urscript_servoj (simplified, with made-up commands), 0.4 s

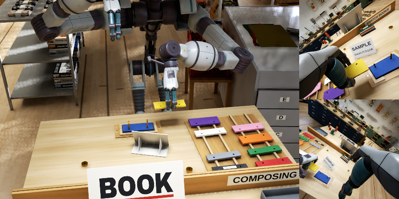R joints 118 57 -52 114 -101 107 -129, 621 -269 497, 0 0 -100, 100 0 0, 119, tips 21 -14 152, 30 130 154, 6 130 155. L joints 89 26 -67 113 39 -98 69, 692 -40 145, 0 0 -100, -100 4 0, 49, tips 22 -23 153, 30 -92 155, 6 -92 155. Torso joints 487. Base. Camera 2137 -360 1022, -85 14 -50, 17 99 -2
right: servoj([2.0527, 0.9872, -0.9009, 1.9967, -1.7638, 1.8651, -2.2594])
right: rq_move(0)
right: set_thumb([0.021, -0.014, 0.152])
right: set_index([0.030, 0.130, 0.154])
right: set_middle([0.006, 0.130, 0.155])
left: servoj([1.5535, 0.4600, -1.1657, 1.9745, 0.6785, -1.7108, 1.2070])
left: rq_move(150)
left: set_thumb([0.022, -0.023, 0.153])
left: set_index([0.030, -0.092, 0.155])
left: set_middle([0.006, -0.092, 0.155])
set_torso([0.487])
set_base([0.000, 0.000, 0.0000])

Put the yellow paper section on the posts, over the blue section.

right: servoj([2.0514, 0.9881, -0.9005, 1.9975, -1.7634, 1.8635, -2.2590])
left: servoj([1.5825, 0.2587, -1.2218, 1.8508, 0.6193, -1.7513, 1.2607])
left: rq_move(182)
left: set_thumb([0.023, -0.036, 0.151])
left: set_index([0.030, -0.082, 0.154])
left: set_middle([0.006, -0.087, 0.153])
set_base([0.000, 0.000, 0.0001])
